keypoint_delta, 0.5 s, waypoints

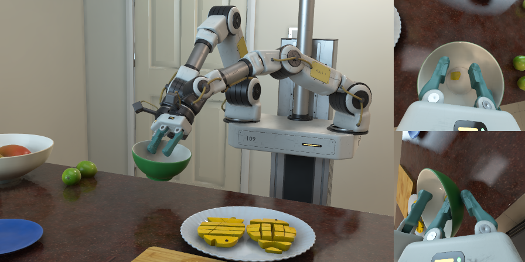R -114 318 1259, -37 71 -60, -39 47 79, 7. L -85 294 1181, -46 68 -57, -77 1 64, 34. Camera 421, 0 21 98, 100 -2 0

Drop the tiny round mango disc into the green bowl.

R500500502498501504503495493 L584501456446440503472446466
